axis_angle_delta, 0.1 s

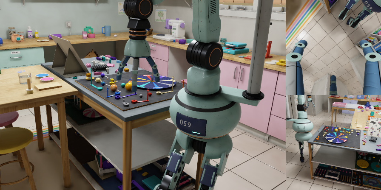R 332 -96 1049, 0 0 -100, 0 100 0, 142, tips 0 -82 147, 71 41 147, -71 41 147. Base. Camera 1093 449 1331, -78 -53 -34, -57 82 2

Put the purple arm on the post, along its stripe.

position: -0.6 -0.6 0.1; rotation: 0.00 0.00 -1.00 2.5; gripper: 13.5; thumb: 0.0 1.1 0.0; index: -0.9 -0.5 0.0; middle: 0.9 -0.5 0.0
base: 0.0 0.0 0.0
